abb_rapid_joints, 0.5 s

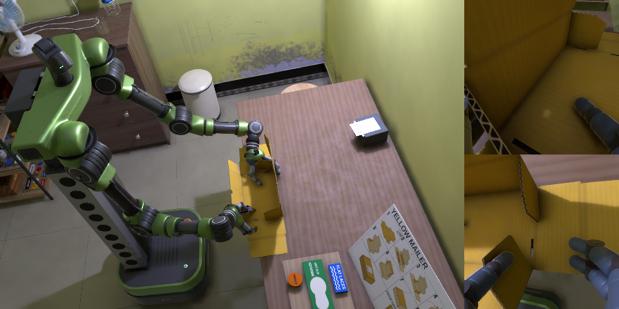R joints 20 7 101 61 -102 71, 566 -238 831, 45 26 -85, 16 -96 -22, 64, tips 0 -41 146, 12 39 147, -12 39 147. L joints -1 30 45 66 -97 -8, 659 2 779, 45 -81 -38, -89 -45 -9, 77, tips 0 47 146, 12 -46 147, -12 -46 146. Torso joints 559. Base. Camera 704 -1132 2339, -10 63 -77, 99 -4 -16
T_ROB_R: MoveAbsJ [20.0,7.3,101.3,61.1,-102.5,70.9], vmax, fine, tool0;
T_ROB_R: g_MoveTo 63.5;
T_ROB_R: Set_thumb [0.0,-41.3,145.6];
T_ROB_R: Set_index [11.5,39.4,146.9];
T_ROB_R: Set_middle [-11.5,39.4,146.7];
T_ROB_L: MoveAbsJ [-0.8,29.9,45.4,66.5,-96.7,-7.8], vmax, fine, tool0;
T_ROB_L: g_MoveTo 76.6;
T_ROB_L: Set_thumb [0.0,47.4,145.6];
T_ROB_L: Set_index [11.5,-46.4,147.1];
T_ROB_L: Set_middle [-11.5,-46.2,146.4];
Set_torso [558.5];
Set_base [0.0,0.0,0.0];

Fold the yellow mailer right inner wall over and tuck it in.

T_ROB_R: MoveAbsJ [34.4,-6.0,102.1,68.8,-96.8,31.3], vmax, fine, tool0;
T_ROB_R: g_MoveTo 62.3;
T_ROB_R: Set_thumb [0.0,-41.1,145.7];
T_ROB_R: Set_index [11.5,39.7,146.9];
T_ROB_R: Set_middle [-11.5,39.2,146.8];
T_ROB_L: MoveAbsJ [-1.3,29.0,46.0,64.6,-95.1,-8.2], vmax, fine, tool0;
T_ROB_L: g_MoveTo 80.4;
T_ROB_L: Set_thumb [0.0,51.7,145.4];
T_ROB_L: Set_index [11.5,-44.9,146.5];
T_ROB_L: Set_middle [-11.5,-46.6,146.5];
Set_torso [557.7];
Set_base [0.1,0.0,0.0];
